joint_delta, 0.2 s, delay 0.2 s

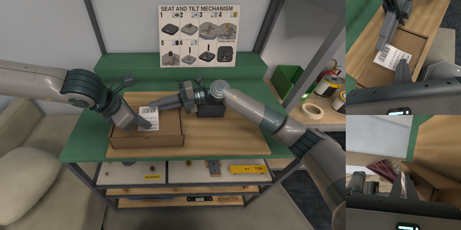R joints 52 33 -58 99 -66 45 36, 598 52 114, -1 97 -26, 0 -26 -97, 14. L joints 104 44 -109 134 -110 51 41, 508 72 107, 28 -44 -85, -84 -54 0, 0. Torso joints 619. Base. Camera 135 -3 549, 69 -3 -73, -5 -100 0

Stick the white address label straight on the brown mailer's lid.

R506502501503501502508501 L498499499499499500500500 B500500500
